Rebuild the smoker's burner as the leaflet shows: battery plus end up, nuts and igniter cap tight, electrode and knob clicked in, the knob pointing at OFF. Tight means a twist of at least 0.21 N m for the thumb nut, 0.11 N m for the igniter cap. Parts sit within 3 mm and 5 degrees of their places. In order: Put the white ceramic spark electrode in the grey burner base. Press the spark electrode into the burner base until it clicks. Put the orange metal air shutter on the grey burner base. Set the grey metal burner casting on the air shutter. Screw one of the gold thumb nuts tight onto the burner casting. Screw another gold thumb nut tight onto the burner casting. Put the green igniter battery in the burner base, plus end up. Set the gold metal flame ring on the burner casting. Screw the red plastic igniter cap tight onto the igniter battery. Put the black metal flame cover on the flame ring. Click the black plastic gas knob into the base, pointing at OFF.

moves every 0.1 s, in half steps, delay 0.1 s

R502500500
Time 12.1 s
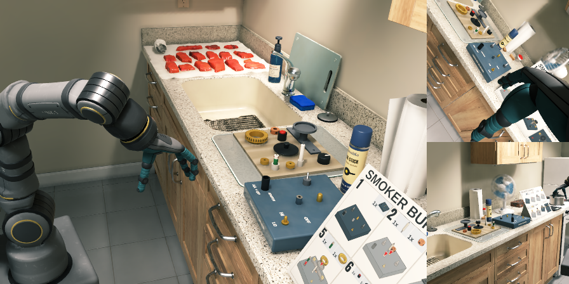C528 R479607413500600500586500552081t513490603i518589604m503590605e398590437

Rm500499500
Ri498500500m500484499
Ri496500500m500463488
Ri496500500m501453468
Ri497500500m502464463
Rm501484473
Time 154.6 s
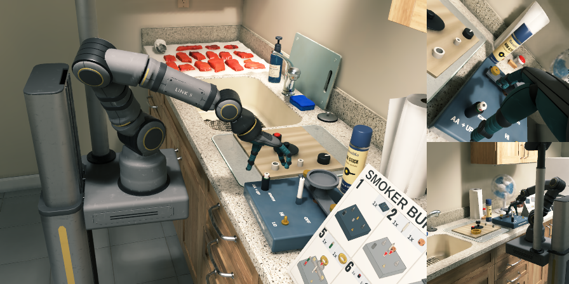C528 R538641486507600501599493514081t513489603i520586605m505589605e436572475

R503514579499492503500
R505518602501488502500
R505520616501486502500
R505522621501486502500
R503522623499486503500
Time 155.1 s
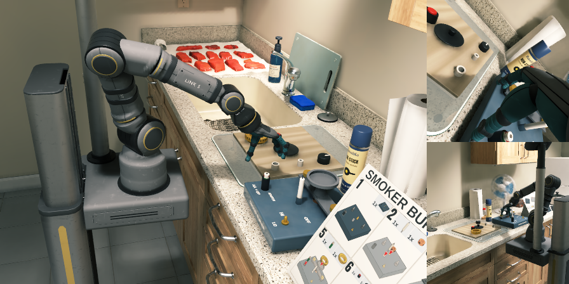C528 R539645506505600501598495522081t513489603i520586605m505589605e441568481

R503522623499484503500
R503522623501484502500
R503522623501484504500
R503520623501486502500
R502520626501486502500
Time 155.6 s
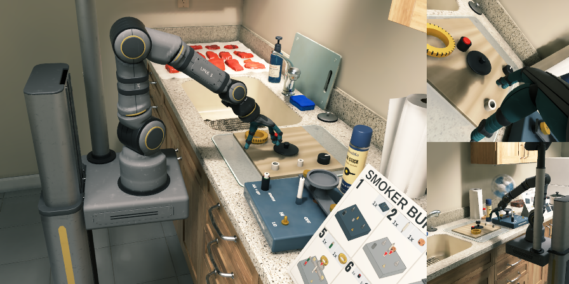C528 R540650533503600500595498533081t513489603i520586605m505589605e452564494

R502522626501486502500
R503522623501484502500
R503522621501486502500
R503520617501486502500
R503516598501488502500
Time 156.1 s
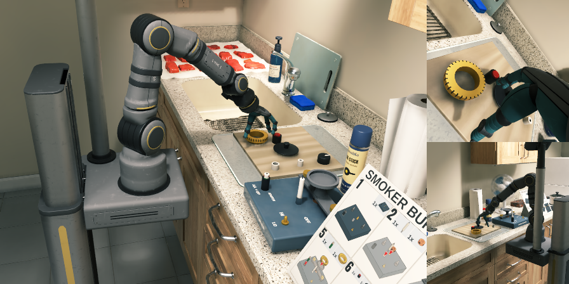C528 R540654560501600499591499542081t513489603i520586605m505589605e462564510

R503512573501490502500
R501506540
hold
hold
hold
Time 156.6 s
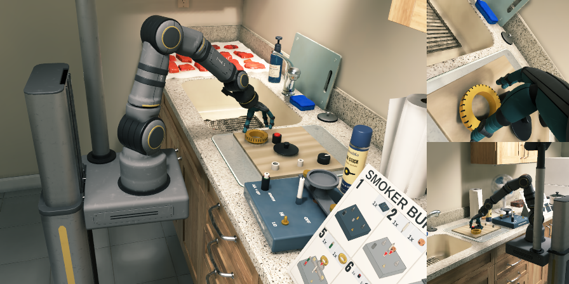C528 R541657573500600500588500547081t513489603i520586605m505589605e467566518

hold
hold
hold
R503498497
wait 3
R499512498
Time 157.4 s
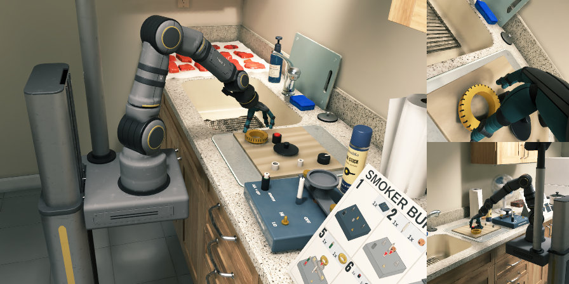C528 R541656573500600500588500547081t513489603i520586605m505589605e467566518

R499524498
R499532498
R499530498
R499524498
R501518497
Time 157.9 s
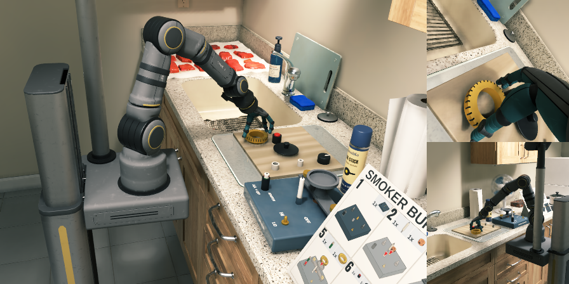C528 R541662573500600500588500547081t513489603i520586605m505589605e468567521

hold
R502504499
hold
Rt500504501i500499500m500497500
Rt500506501i500497500m500495500
Rt500506501i500499500
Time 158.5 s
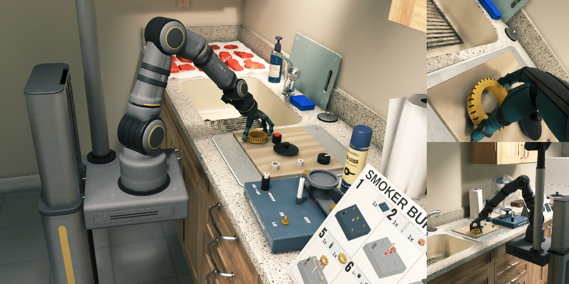C528 R541663573500600500588500547081t513490603i520585606m505589605e469567522

Ri500504499m500495500
Rt500499500m500495500
Rm500495500
Rt500502501i500501500m500498500
Rt500510502i500496501m500496500
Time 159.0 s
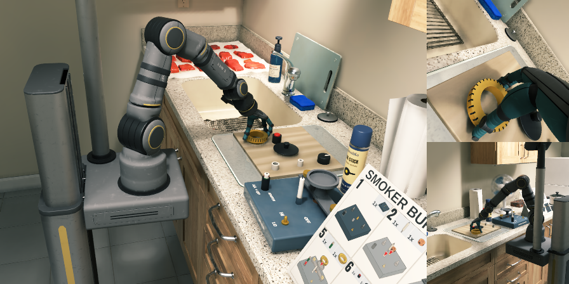C528 R541663573500600500588500547080t513492604i520586605m505583605e469567522

Rt500516503i500493502m500493500
Rt500515503i500493502m500492500
Rt500514502i500493501m500488500
hold
Ri500495501
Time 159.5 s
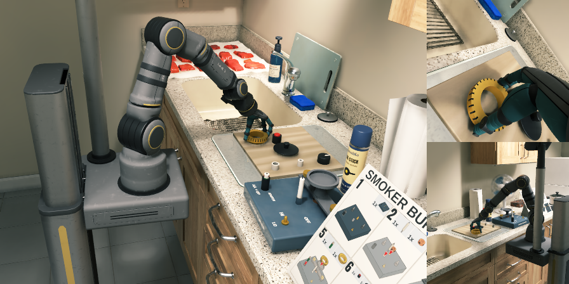C528 R541663573500600500588500547073t513497605i520582607m505582605e469567522

Rt500514502
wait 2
Rt500524502i499491501m500485499
Rt501532500i499487501m500481498
R501496497t501532500i499487501
R501494497t501532500m500480498
R502488499i499487501
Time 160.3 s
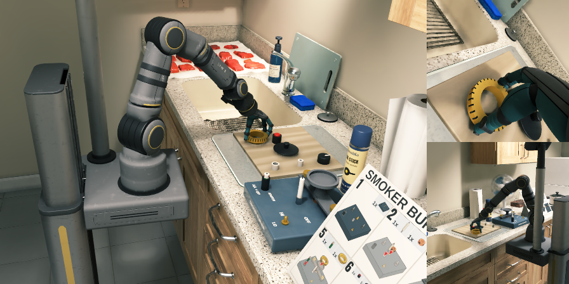C528 R540663572500600500588500547070t513498606i520580607m505582605e469567522

R502482499
R502476499
R501474497
R499472498
R500474500
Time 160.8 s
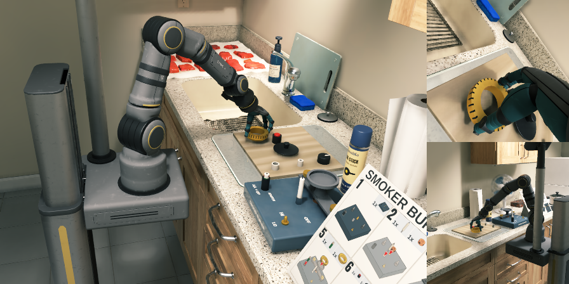C528 R541660572500600500588500547070t513498606i519580607m505582605e468567520

R500482500
R502490499
hold
hold
R506486481
R514472459500498500500
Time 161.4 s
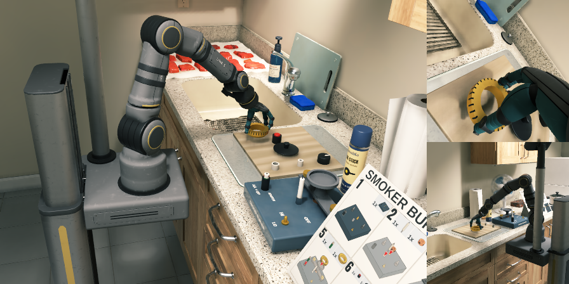C528 R541657573500600500588500547070t513498606i519580607m505582605e467566518

R523454431
R528442415500496500500
R533434403500494500500
R535432397500494500500
R536436395500494500500t499530500m500479498
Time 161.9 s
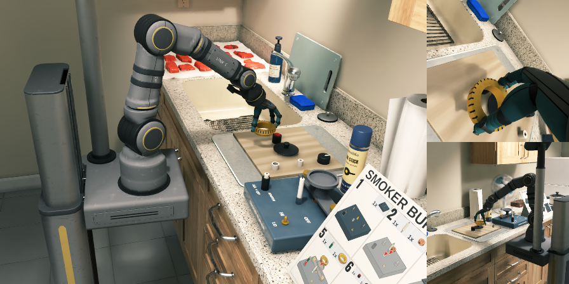C528 R545648559500600500587500549070t513498606i519580606m505582605e463564509

R538440392500494500500
R537448390500492500500
R538454388
R540462385500494500500
R541470383500494500500
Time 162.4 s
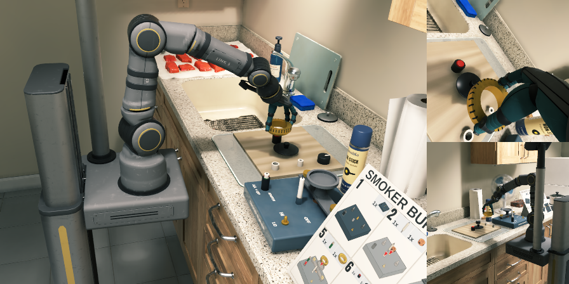C528 R553635535500600500585500553070t513498606i519580607m505581605e460563503

R540478381500494500500
R541486378498494501500
R541492378498494501500
R540496381500494500500e565516512
R539498384500494500500
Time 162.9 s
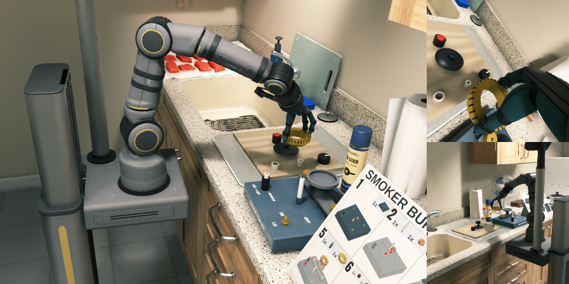C528 R561631509500600500582500557070t513498606i519580607m505581605e467564504

R537500390499494498500
R533504404
R528510419500496500500
R523514431
R521516438
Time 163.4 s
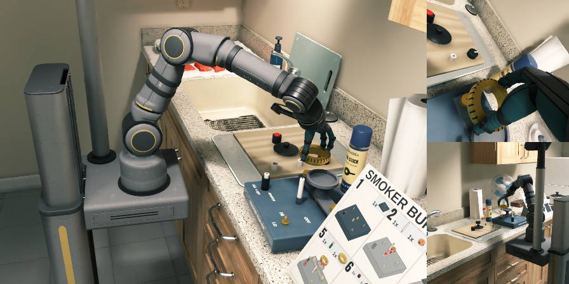C528 R569632486500600500580500560070t513498606i519580607m505581605e482570504

R518518446499498498500
R516516453
R509512470
hold
R501500496
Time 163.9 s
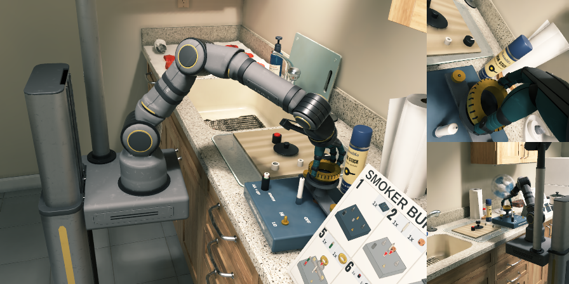C528 R573636474500600500579500562070t513498606i519580607m505581605e491575500

hold
hold
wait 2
R499496503
hold
R499498503
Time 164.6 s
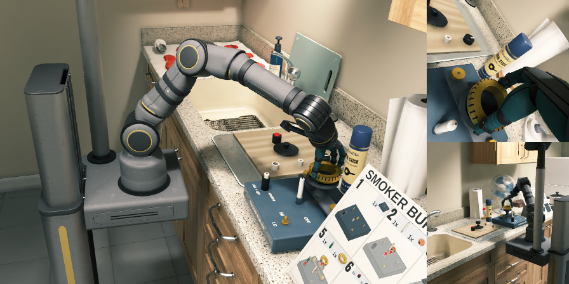C528 R573636474500600500579500562070t513498606i519580607m505581605e491575499

Rt499529500i500486501
hold
hold
R501500502
R501502502497500499500
R501506502
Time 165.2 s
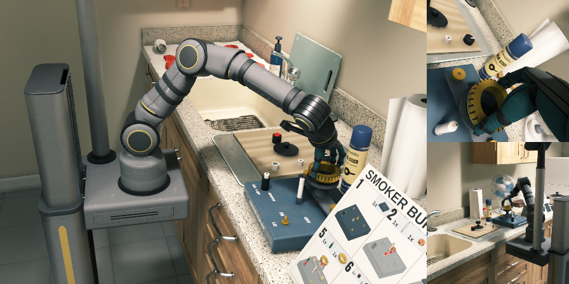C528 R573636474500600500579500562070t513497605i520579607m505581605e491575499

R500508500
R500512500
R500514500
R500510500
R500504500
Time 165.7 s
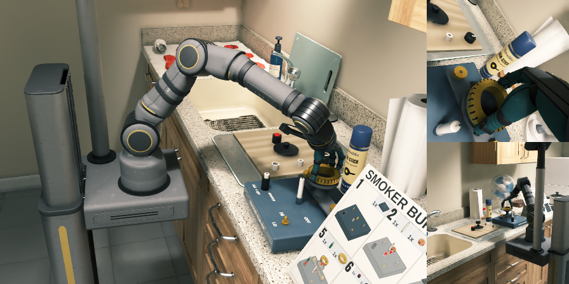C528 R573639475501600499579500562070t513497605i520579607m505581605e491575500

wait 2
R500500500t500515502i499494501m500490500
Rt501500500i500500501m500499500
Rt500499500i500501500m500501500
Rt500499500i500501500m500502500
Rt500499500i500501500m500502500
Rt500499500i500502500m500502500
Rt500497499i500505499m500506500
Rt500496499i500506498
Ri500506498
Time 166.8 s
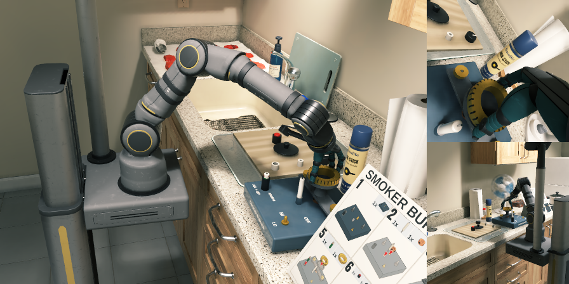C528 R573639475501600499579500562079t512493604i520584606m505586605e491575500

Ri500503499
hold
hold
R501488502
R499464504
R498456524500502500500t500505501i500495501m500495500
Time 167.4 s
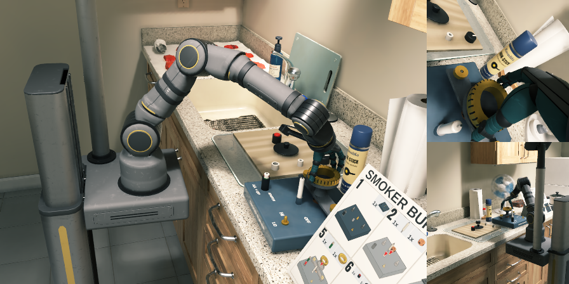C528 R573638475501600499579500562081t512490603i520589604m505590605e491575500

R492468558500508500500t500510501i500489501m500489500
R485494594500512500500t500512501i500487501m500488500
R481514614500516500500t500513500i500489500m500488500
R479524625500516500500t500511500i500489500m500488500
R479528627501516502500t500503500i500499500m500498500
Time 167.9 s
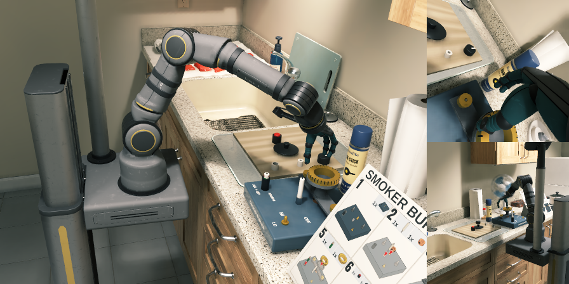C528 R570635491501600499583500555058t512504605i520574606m505575605e482569504

R478530630501516502500t501514499i499493500m500493499
R479530627503516501500t500504500i500497500m500496500
R480530629502516499500t501510499i500495499m500494499
R479528627500516500500t500497500i500500499m500499500
R480530629500516500500t500497500
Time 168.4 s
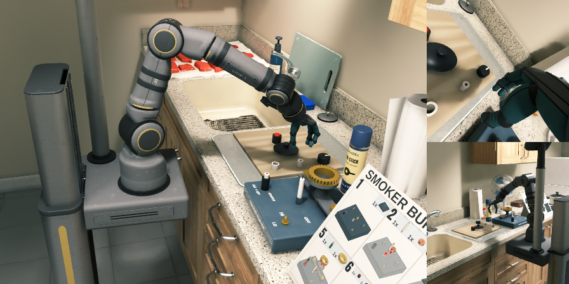C528 R566642520500600500590500544039t513515604i520567605m505567605e472566508

R480528629500518500500i500501500e491504541
R480530629502518499500e494508553
R480528629502518499500
R479528627502516499500
R479528627502516499500
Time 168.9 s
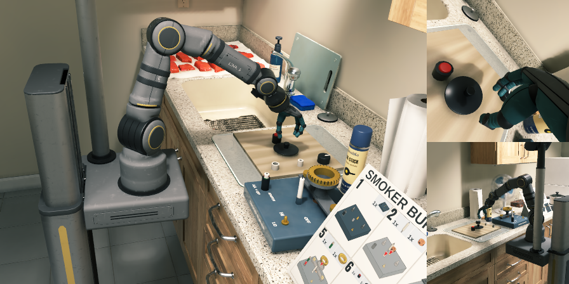C528 R562648548500600499595500532044t513511604i520568605m505567605e470567517

R481526614502516499500
R485522594500514500500
R491514560
R495508529
R499502509
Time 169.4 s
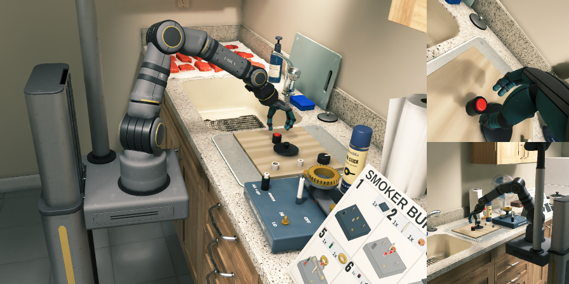C528 R558653569500600499597500523044t513511604i520568605m505567605e468572534

hold
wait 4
R503500495
hold
hold
hold
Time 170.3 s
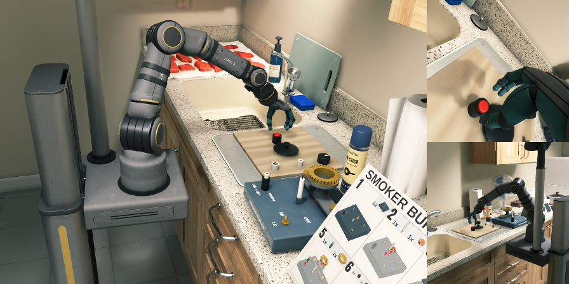C528 R558654570500600499597500523044t513511604i520568605m505567605e468573534

hold
R502514499
R500530500
R499542498
R499542498
R501534497
